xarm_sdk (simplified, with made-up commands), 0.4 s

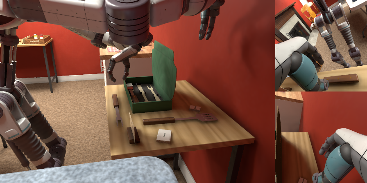R 833 -124 378, -17 2 -99, 60 79 -8, 59, tips 22 19 153, 30 97 154, 6 98 154. L 452 27 150, -10 -4 -99, 92 36 -11, 47, tips 21 -24 153, 30 -92 154, 6 -92 155. Base. Camera 367 -1022 502, 16 91 -38, 98 -18 -1
right.set_servo_cartesian([833.2, -123.8, 378.4, -175.2, -8.3, 142.2])
right.set_gripper_position(419)
right.move_thumb(21.6, 18.6, 152.8)
right.move_index(29.6, 97.1, 154.4)
right.move_middle(5.8, 98.0, 154.3)
left.set_servo_cartesian([451.6, 26.7, 150.2, -173.7, 0.2, 111.5])
left.set_gripper_position(337)
left.move_thumb(21.4, -24.3, 153.2)
left.move_index(29.9, -91.9, 154.4)
left.move_middle(5.6, -91.7, 154.9)
base.move(0.0, 0.0, 0.0)

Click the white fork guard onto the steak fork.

right.set_servo_cartesian([843.5, -144.1, 353.4, -173.7, -9.6, 145.8])
right.set_gripper_position(421)
right.move_thumb(21.6, 18.7, 152.9)
right.move_index(29.6, 97.3, 154.4)
right.move_middle(5.8, 97.7, 154.3)
left.set_servo_cartesian([428.7, 4.0, 102.0, -173.5, -0.3, 91.2])
left.move_thumb(21.5, -24.4, 153.5)
left.move_index(29.9, -92.1, 154.9)
left.move_middle(5.4, -91.4, 154.6)
base.move(-0.1, 0.2, 0.0)
